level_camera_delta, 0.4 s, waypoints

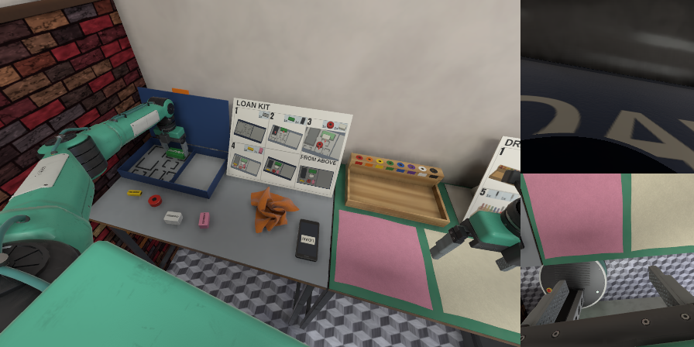R 411 425 173, 0 100 1, 98 0 -19, 110. L -364 624 721, 0 100 -1, 96 0 -28, 84. Base. Head 24 46. Camera 657, 0 73 69, 100 0 0

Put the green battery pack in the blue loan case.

R500500499500500501500 L500502500500499500490 B500500500
